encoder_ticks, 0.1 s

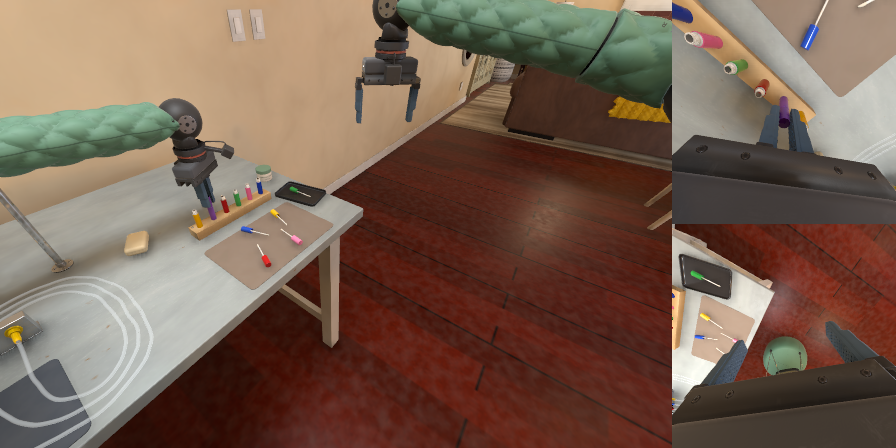R joints 109 39 -92 93 105 -99 55, 815 -172 284, 0 0 -100, 0 -100 0, 110. L joints 100 52 -100 103 96 -86 -52, 787 284 87, 0 -1 -100, -98 20 0, 14. Torso joints 500. Camera 150 -6 492, 78 -6 -62, -8 -100 0
3288,2492,1000,3105,3241,924,2671,110,3185,2637,915,3216,3136,1065,1462,14,500

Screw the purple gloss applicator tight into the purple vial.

3286,2492,1000,3106,3240,925,2672,110,3176,2639,924,3218,3129,1064,1208,7,503
